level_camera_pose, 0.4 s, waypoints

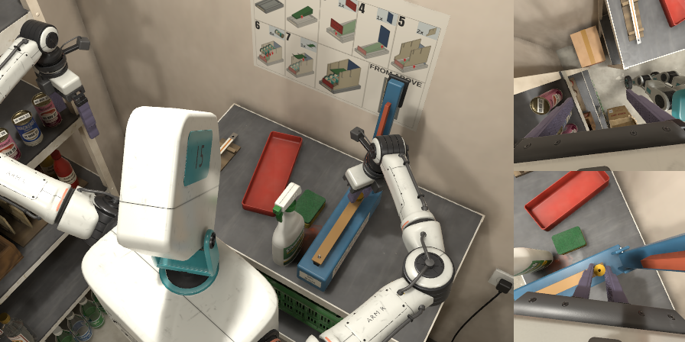R 217 1144 788, -11 97 22, 91 0 42, 27. L -489 980 924, 0 100 0, 74 0 -67, 128. Camera 1253, -3 79 61, 100 4 0
R554786447489597522591500542027 L378745481500600500574500433128

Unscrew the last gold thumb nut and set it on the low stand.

R554786447486597521583500556042
